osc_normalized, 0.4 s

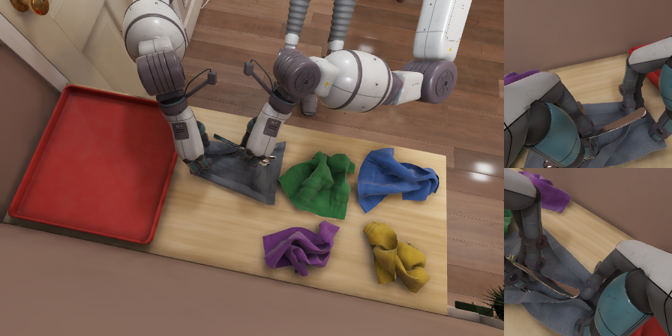R 730 -321 34, -12 17 -98, 98 17 -9, 30, tips 22 33 154, 30 83 154, 6 83 155. L 714 -216 51, 1 -38 -93, -100 -5 0, 0, tips 21 -49 152, 30 -64 155, 6 -64 154. Base. Camera 980 -177 765, -29 -1 -96, -14 99 3

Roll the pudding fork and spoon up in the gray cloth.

[0.002, 0.009, -0.014, 0.000, 0.000, 0.000, 0.49, 0.000, 0.000, 0.000, 0.000, 0.000, 0.000, 0.000, 0.000, 0.000, 0.000, 0.000, 0.000, 0.000, 0.000, 0.000, 1.00, 0.000, 0.000, 0.000, 0.000, 0.000, 0.000, 0.000, 0.000, 0.000, 0.000, 0.000, 0.000]
